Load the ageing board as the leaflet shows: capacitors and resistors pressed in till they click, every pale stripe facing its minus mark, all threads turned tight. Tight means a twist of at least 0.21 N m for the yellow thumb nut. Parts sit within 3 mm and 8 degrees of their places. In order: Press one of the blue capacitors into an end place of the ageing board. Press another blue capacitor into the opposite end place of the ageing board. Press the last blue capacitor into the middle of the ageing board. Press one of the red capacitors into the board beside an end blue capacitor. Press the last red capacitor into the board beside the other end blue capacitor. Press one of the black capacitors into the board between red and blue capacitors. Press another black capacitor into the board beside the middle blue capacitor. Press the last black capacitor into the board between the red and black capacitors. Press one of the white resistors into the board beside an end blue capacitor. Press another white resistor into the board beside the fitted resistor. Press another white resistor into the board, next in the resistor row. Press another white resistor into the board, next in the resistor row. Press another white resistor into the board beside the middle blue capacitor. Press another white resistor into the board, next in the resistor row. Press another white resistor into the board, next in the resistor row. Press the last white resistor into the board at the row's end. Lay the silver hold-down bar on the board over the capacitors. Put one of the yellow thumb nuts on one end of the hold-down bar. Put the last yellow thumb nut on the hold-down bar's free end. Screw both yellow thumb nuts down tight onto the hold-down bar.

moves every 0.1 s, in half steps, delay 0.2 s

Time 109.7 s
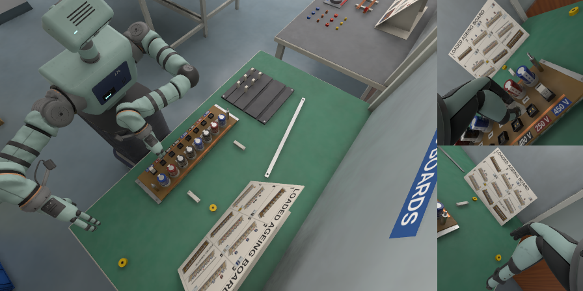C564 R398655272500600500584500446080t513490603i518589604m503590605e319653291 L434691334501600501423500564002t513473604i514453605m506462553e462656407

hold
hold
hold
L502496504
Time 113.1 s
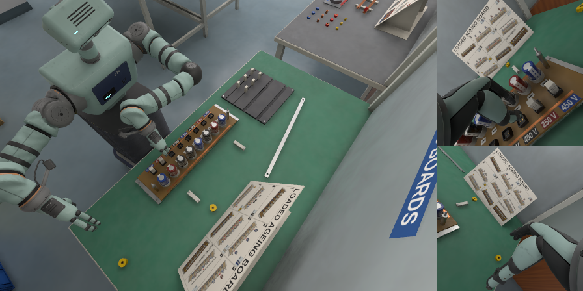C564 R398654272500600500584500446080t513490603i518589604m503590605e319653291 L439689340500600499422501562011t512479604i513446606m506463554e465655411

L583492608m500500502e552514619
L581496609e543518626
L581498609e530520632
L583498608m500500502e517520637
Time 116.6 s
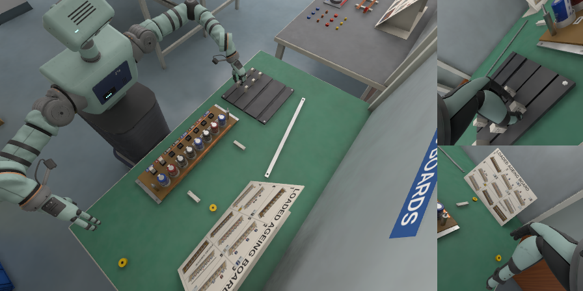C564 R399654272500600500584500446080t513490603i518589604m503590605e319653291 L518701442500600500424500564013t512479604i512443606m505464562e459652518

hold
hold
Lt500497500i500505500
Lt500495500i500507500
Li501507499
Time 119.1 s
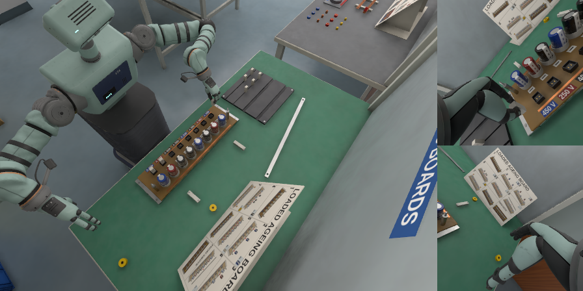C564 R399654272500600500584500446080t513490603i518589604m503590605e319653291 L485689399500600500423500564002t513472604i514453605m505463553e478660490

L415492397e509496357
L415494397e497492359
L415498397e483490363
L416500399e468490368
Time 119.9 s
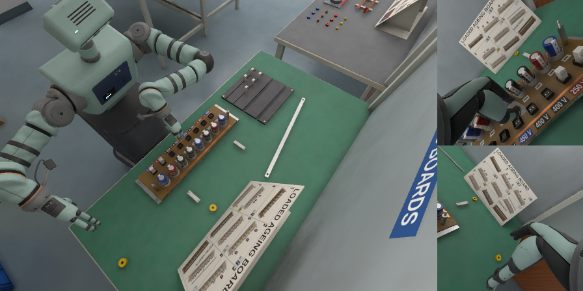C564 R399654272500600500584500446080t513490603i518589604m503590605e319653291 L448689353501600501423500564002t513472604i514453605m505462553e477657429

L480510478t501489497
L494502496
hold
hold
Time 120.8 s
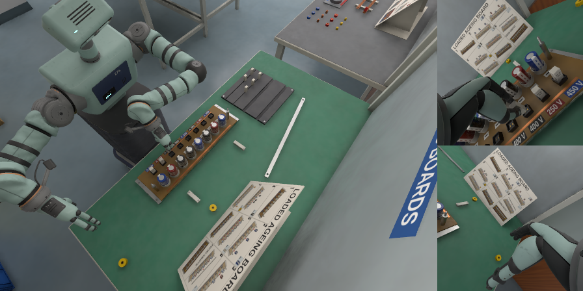C564 R399654272500600500584500446080t513490603i518589604m503590605e319653291 L441692343500600500423500564002t513472604i514453605m505462553e469658417

hold
hold
L503506501497498499500
L506516499496498497500
L504518500
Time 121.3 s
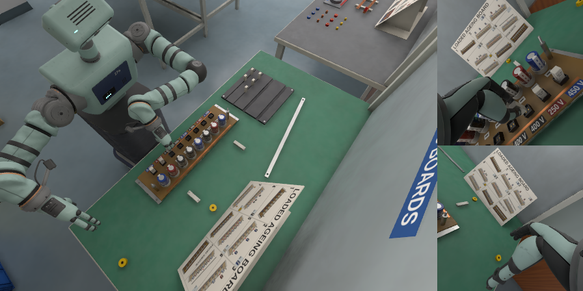C564 R399654272500600500584500446080t513490603i518589604m503590605e319653291 L441691344500600500423500564002t513472604i514453605m505462553e470658417

L501514502499500498500
L499510503
L499506503
L499504503
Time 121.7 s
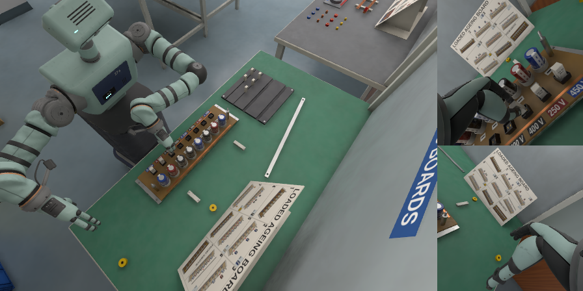C564 R399654272500600500584500446080t513490603i518589604m503590605e319653291 L442695343501600499423502564002t513472604i514453605m505462553e469661417

hold
hold
Lt502482494i503518492
L497504504t502478491i504523488
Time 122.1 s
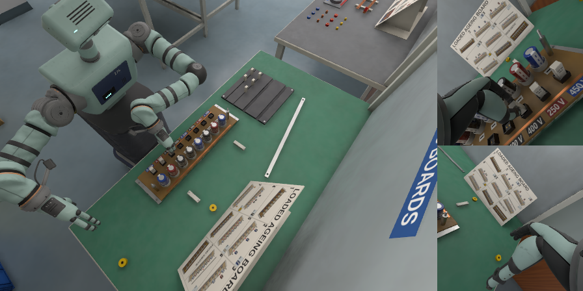C564 R398654272500600500584500446080t513490603i518589604m503590605e319653291 L442696343502600498423502564002t513472604i514453605m505462553e469662418

L497508504t502477491
L497510504t503477491i504524488
L499512503
L499514503
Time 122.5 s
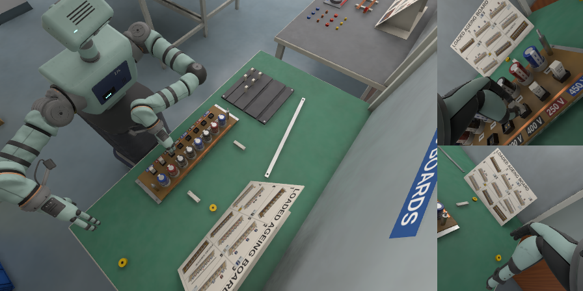C564 R398654272500600500584500446080t513490603i518589604m503590605e319653291 L442697343502600498423503564001t512471604i514453605m505462553e469662418

L499514503
hold
hold
L499504503t502482494i503518492
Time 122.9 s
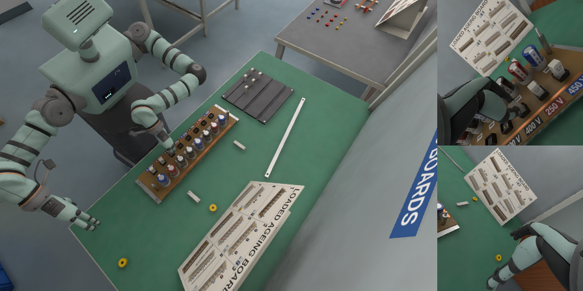C564 R398654272500600500584500446080t513490603i518589604m503590605e319653291 L442698343502600498423503564001t513472604i514454605m505462553e469663418

L499500503t501494498i501506498
L499498503t500501500i500499500
L500490504t500501500i500499500
L504470507501500502500t500501500i500498500
L512450516504500503500t500502500i500498500
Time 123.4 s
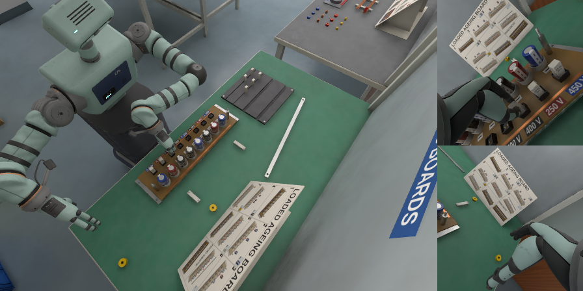C564 R399654272500600500584500446080t513490603i518589604m503590605e319653291 L442697343502600499423502564004t513474604i514452606m505462553e469663418

L541450547t500505500i499493500m500500501e530478543
L570460577501500502500t500506500i499492500m500500503e547494582
L585476594t500503500m500500504e551506607
L592486600m500501507e544514619
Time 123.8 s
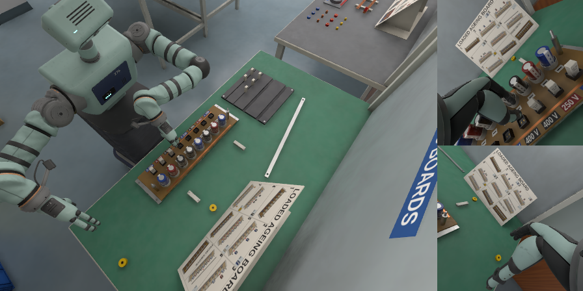C564 R398654272500600500584500446080t513490603i518589604m503590605e319653291 L449689350500600500423500564010t512477605i514448606m505462553e473658422

L593492601e532518627
L593496601502502499500m500500503e518520630
L594500603m500500502e505520631
L595502602m500500502e494516628
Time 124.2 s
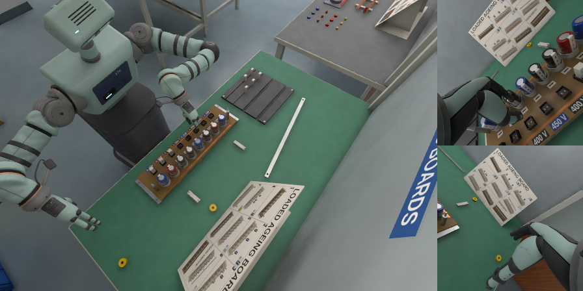C564 R399654272500600500584500446080t513490603i518589604m503590605e319653291 L469686371499600499423500564013t512479605i513443606m505463560e483660448

L595502600e484512620
L595502600
L593504601502502499500
L593506601
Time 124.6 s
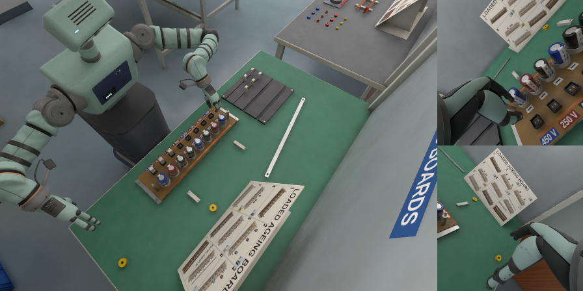C564 R399654272500600500584500446080t513490603i518589604m503590605e319653291 L490687393500600500424500565013t512479605i513443606m505463562e482663477

L592508599
L591510598e467496563
L590512596e470500548
L583514591e477502534
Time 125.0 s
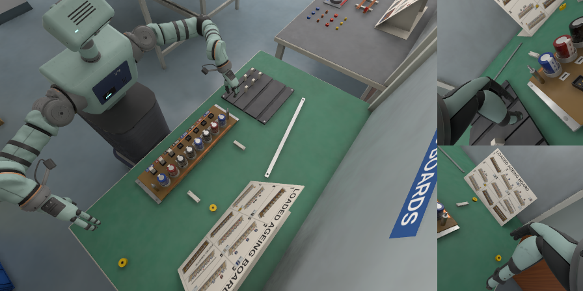C564 R399654272500600500584500446080t513490603i518589604m503590605e319653291 L510689414499600500424500566013t512479605i513443606m505463562e474660498

L565518573
L542522548
L521512523
L504502507
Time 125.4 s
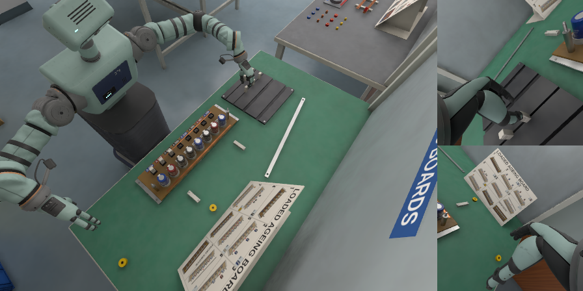C564 R399654272500600500584500446080t513490603i518589604m503590605e319653291 L527693432499600500424500566013t512479605i513443606m505463562e468660507

hold
hold
hold
hold
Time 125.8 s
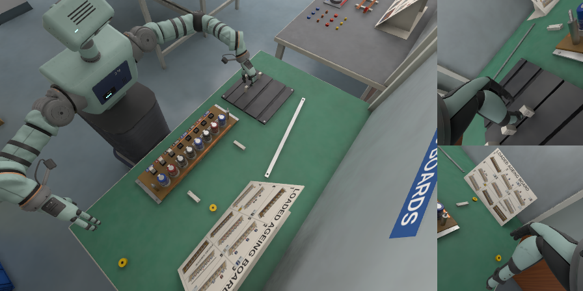C564 R399654272500600500584500446080t513490603i518589604m503590605e319653291 L528694434500600500424500565013t512479605i513443606m505463562e468661508

L497498499
hold
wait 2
L495510503
L492524502
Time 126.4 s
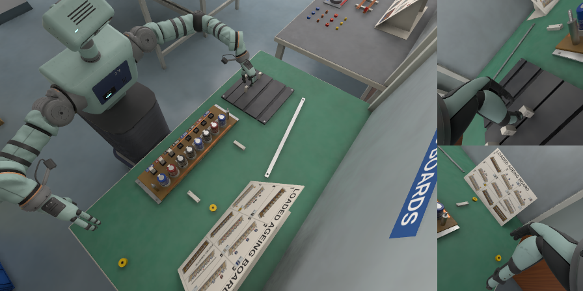C564 R399654272500600500584500446080t513490603i518589604m503590605e319653291 L528694433500600500424500565013t512479605i513443606m505463562e468661508

L494526501497502499500
L496524502
L498516501500500500500
L498510501
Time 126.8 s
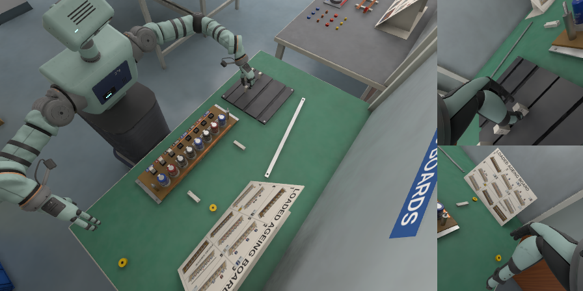C564 R399654272500600500584500446080t513490603i518589604m503590605e319653291 L528699433500600499425501566013t512479605i513443606m505463562e467663508

hold
hold
hold
Lt500494500i500506500
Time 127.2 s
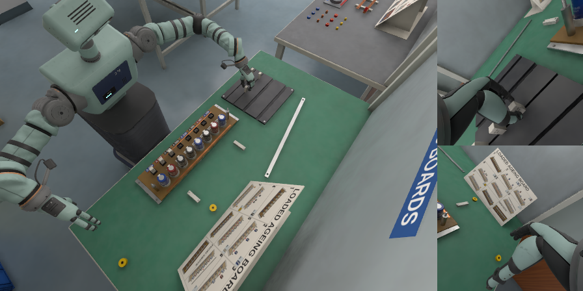C564 R399654272500600500584500446080t513490603i518589604m503590605e319653291 L527701433500600500425500566013t512479605i513443606m505463562e466665508

hold
Li500506500
Lt500495500i500506500
Lt500495500i501506500
Lt500495500i501507500
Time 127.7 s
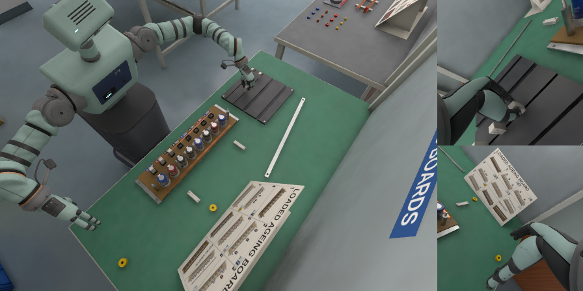C564 R399654272500600500584500446080t513490603i518589604m503590605e319653291 L527701433500600500425500566005t513474605i513449606m505463562e466665508

Lt501496498i501505498
Lt501491497i502510496m500500498
Lt501487495i502513494m500500497
Li502512495
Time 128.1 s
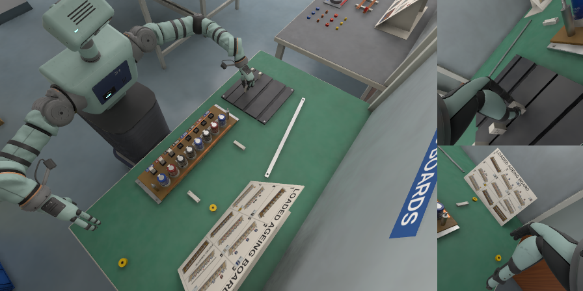C564 R399654272500600500584500446080t513490603i518589604m503590605e319653291 L527701433500600500425500566002t513473605i513452606m505463562e466664508

L495484498t502486495i502513495m500500497
L487462493
L469450473t502487496m500500497
L439452441
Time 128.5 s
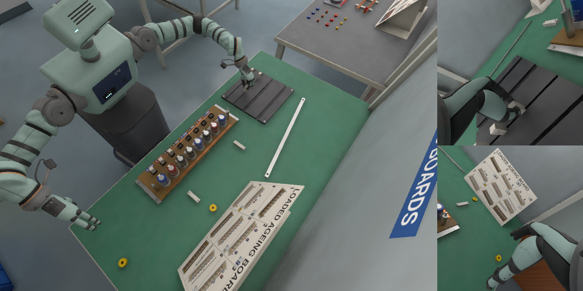C564 R399654272500600500584500446080t513490603i518589604m503590605e319653291 L527699433500600500425500566001t513471604i514452606m505463558e467664508

L418462416
L409472407m500500498
L405480404e538520432
L403486403498498501500
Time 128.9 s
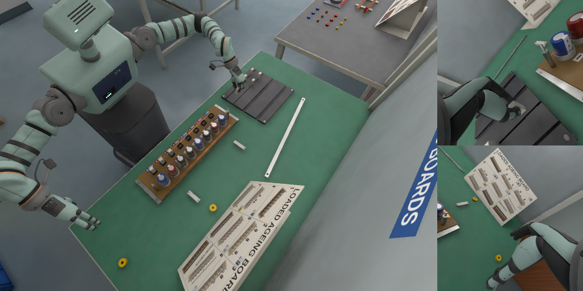C564 R399654272500600500584500446080t513490603i518589604m503590605e319653291 L513691418501600500425500566001t513471604i514452606m505463556e470660505

L403488403m500500498
L403490403
L403492403
L403492403
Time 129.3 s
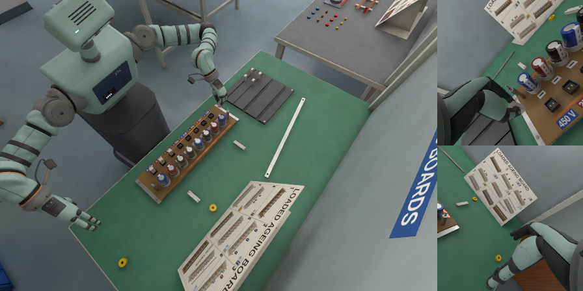C564 R399654272500600500584500446080t513490603i518589604m503590605e319653291 L492688397501600500424501565001t513471604i514452606m505463554e478663488

L403494403e510498368
L403496403e497496363
L406500406498498501500e485492367
L408502409e473490375
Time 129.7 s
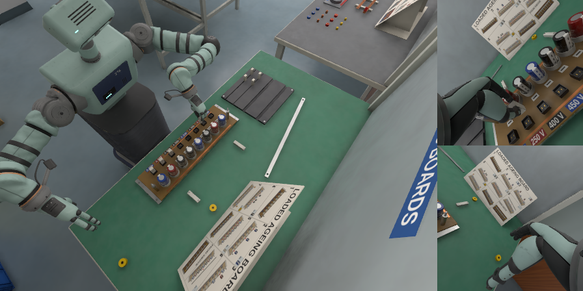C564 R399654272500600500584500446080t513490603i518589604m503590605e319653291 L471688375501600500424500565001t513471604i514452606m506463553e483662460

L420508424e469498397
L441514444e471508427
L464514469
L487506491
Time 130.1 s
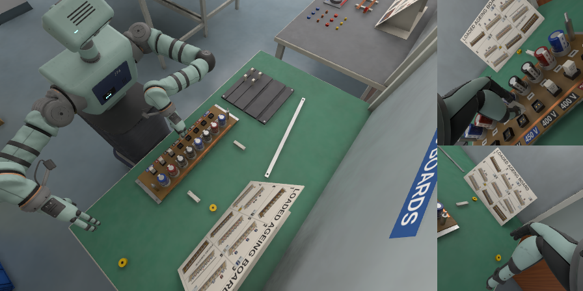C564 R398655272500600500584500446080t513490603i518589604m503590605e319653291 L452690356501600500423500564001t513471604i514452606m506463553e478659433

L498500501
hold
hold
hold
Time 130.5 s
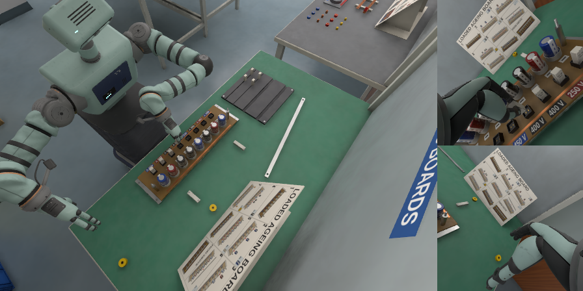C564 R399654272500600500584500446080t513490603i518589604m503590605e319653291 L450692353500600500423501564001t513471604i514452606m506463553e476660428

hold
L500496504
hold
L500496504
hold
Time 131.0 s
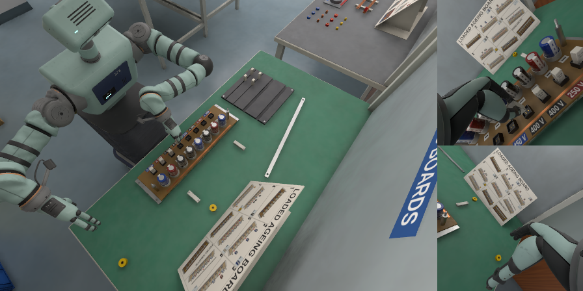C564 R399654272500600500584500446080t513490603i518589604m503590605e319653291 L450691353500600500423501564001t513471604i514452606m506463553e476660428

hold
L501508502499498498500
L502518499
L502518499499498498500
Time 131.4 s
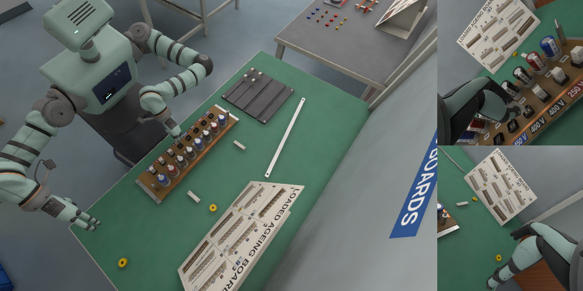C564 R399654272500600500584500446080t513490603i518589604m503590605e319653291 L450692353500600499423501564001t513471604i514452606m506463553e476660428

L499514503
L497510504
L499506503
Lt503487496i502513495m500499499
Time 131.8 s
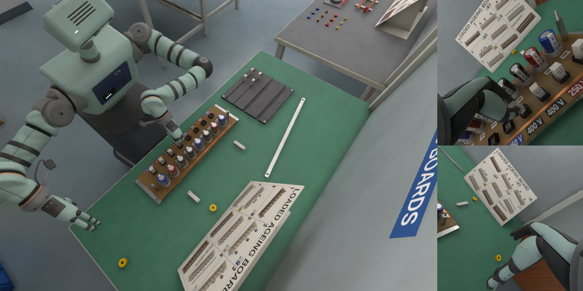C564 R399654272500600500584500446080t513490603i518589604m503590605e319653291 L450696353502600499422502563001t513471604i514452606m506463553e475663428

L499502503
hold
hold
Lt503484494i503515494
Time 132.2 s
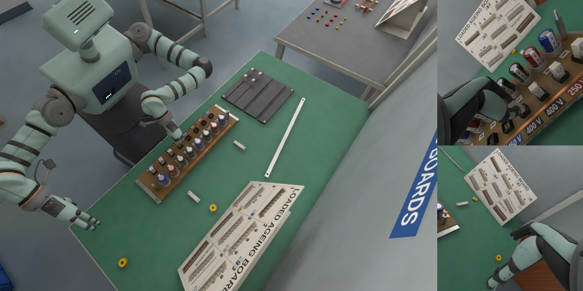C564 R398654272500600500584500446080t513490603i518589604m503590605e319653291 L450696353502600499422502563002t513471604i514452606m506462552e475664428

L497502504t504477490i504522489m500500501
L497506504t504476490i504524489
L499510503i503524488
L500512504
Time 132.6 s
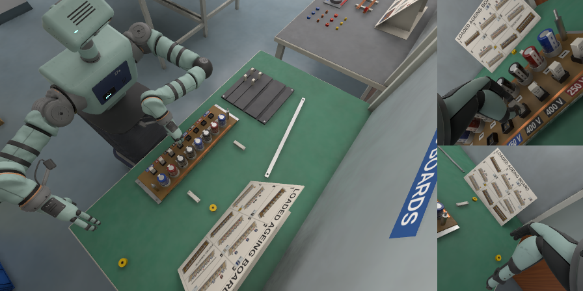C564 R399654272500600500584500446080t513490603i518589604m503590605e319653291 L450697353502600499422502563001t514470604i515452606m506462553e475664428

L500514504
hold
hold
hold
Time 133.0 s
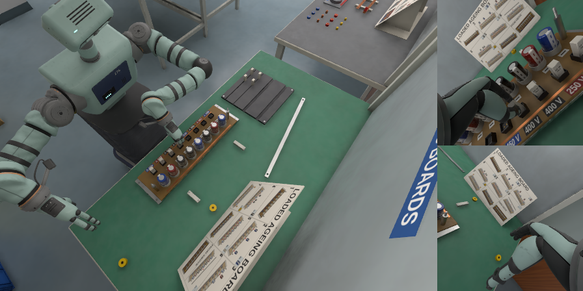C564 R398654272500600500584500446080t513490603i518589604m503590605e319653291 L450698353502600499422502563001t514470604i513452606m506462553e475665428

L499504503t502482493i503518492
L499500503t501494498i501507498
L499496503t500501500i499500500
L499490503i498499500
L502470508501500502500t500501500i499498500
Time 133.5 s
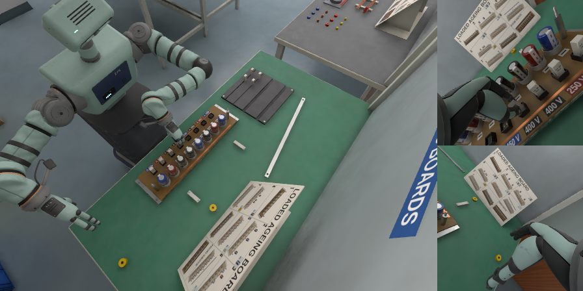C564 R399654272500600500584500446080t513490603i518589604m503590605e319653291 L450698353502600499422502563001t514471604i516452606m506462553e475665428

L512448519502500504500t500502500i500498500
L537448551t500505500i499494499m500500501e525478550
L564462584t499506500i499492499m500500502e536494594
L580476603m500501503e533504620
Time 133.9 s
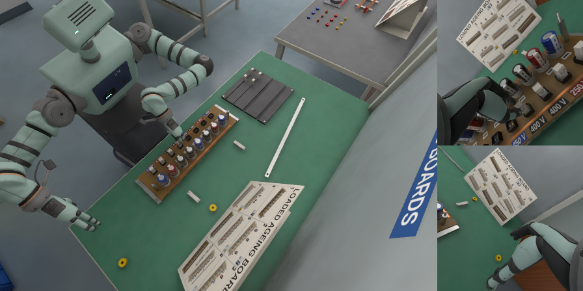C564 R399654272500600500584500446080t513490603i518589604m503590605e319653291 L451692354500600500422500563005t514473604i513450606m506462553e477660430

L584486610i500497500m500501506e521510632
L584492610e507514640
L584496610e493512640
L585500612m500500502e479508638
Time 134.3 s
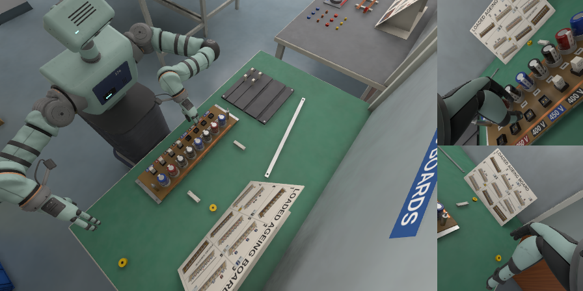C564 R399654272500600500584500446080t513490603i518589604m503590605e319653291 L467686375500600499423500563014t513479604i513442605m506463557e483660455

L585502612m500500502e468500632
L585502612e457490624
L584504610e451482612
L586504609m500500501e446474598
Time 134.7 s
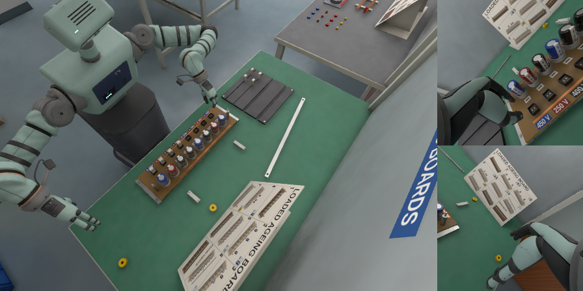C564 R399654272500600500584500446080t513490603i518589604m503590605e319653291 L486686399500600499423500563014t513479604i513442605m506463561e479661486

L584506610e445468583
L584506610e449468568
L583508608e458476550
L579512606e468492534
